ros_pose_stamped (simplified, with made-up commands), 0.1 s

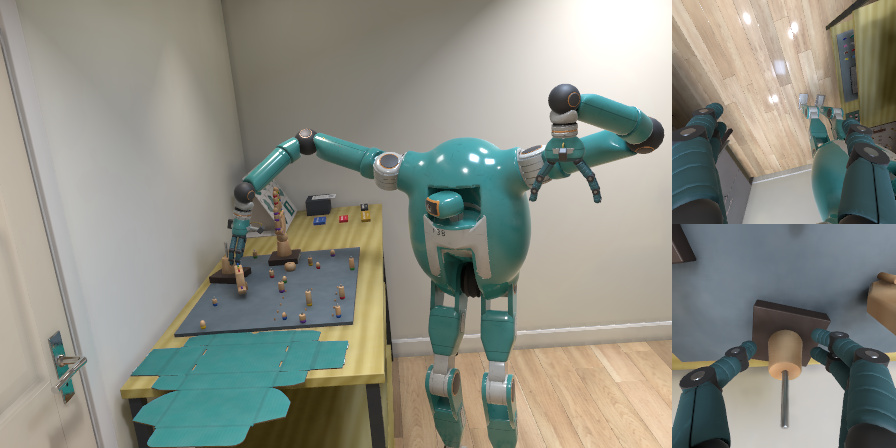R 276 -731 937, 6 -25 -97, 94 34 -3, 60, tips 0 -40 146, 12 38 147, -12 38 147. L 368 348 1177, 0 0 -100, 0 -100 0, 126, tips 0 75 145, 12 -74 147, -12 -74 147. Base. Camera 1920 511 1560, -86 -44 -26, -43 90 -11
right_pose: {position: {x: 0.2759, y: -0.7308, z: 0.9366}, orientation: {x: 0.569, y: 0.812, z: -0.085, w: 0.097}}
right_gripper: {position: 0.0602}
right_thumb: {thumb_x: 0.0000, thumb_y: -0.0395, thumb_z: 0.1460}
right_index: {index_x: 0.0115, index_y: 0.0378, index_z: 0.1468}
right_middle: {middle_x: -0.0115, middle_y: 0.0378, middle_z: 0.1470}
left_pose: {position: {x: 0.3680, y: 0.3485, z: 1.1774}, orientation: {x: 1.000, y: -0.001, z: -0.001, w: 0.002}}
left_gripper: {position: 0.1261}
left_thumb: {thumb_x: 0.0000, thumb_y: 0.0751, thumb_z: 0.1454}
left_index: {index_x: 0.0115, index_y: -0.0741, index_z: 0.1465}
left_middle: {middle_x: -0.0115, middle_y: -0.0741, middle_z: 0.1465}
base: {forward: 0.0000, left: 0.0000, turn_left: 0.000}

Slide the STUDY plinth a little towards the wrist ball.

right_pose: {position: {x: 0.2766, y: -0.7315, z: 0.9356}, orientation: {x: 0.580, y: 0.805, z: -0.086, w: 0.095}}
right_gripper: {position: 0.1066}
right_thumb: {thumb_x: 0.0000, thumb_y: -0.0655, thumb_z: 0.1460}
right_index: {index_x: 0.0115, index_y: 0.0648, index_z: 0.1468}
right_middle: {middle_x: -0.0115, middle_y: 0.0648, middle_z: 0.1470}
left_pose: {position: {x: 0.3680, y: 0.3484, z: 1.1774}, orientation: {x: 1.000, y: -0.001, z: -0.001, w: 0.002}}
